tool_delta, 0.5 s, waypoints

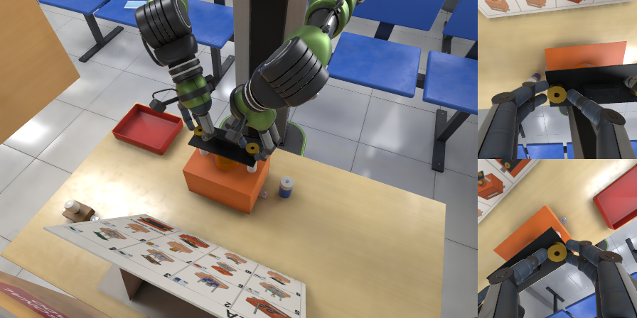R -96 504 431, -1 100 3, -56 -3 83, 26, tips 0 -23 144, 12 21 146, -12 19 145. L 19 503 378, 1 100 -2, -83 2 56, 28, tips 0 23 144, 12 -22 146, -12 -23 146. Base. Camera 693, -1 82 57, 100 2 0

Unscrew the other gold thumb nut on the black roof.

R500498499503500534499t500501500i500500500m500500501 L499500499499499535504t500502501i500498501m500499500
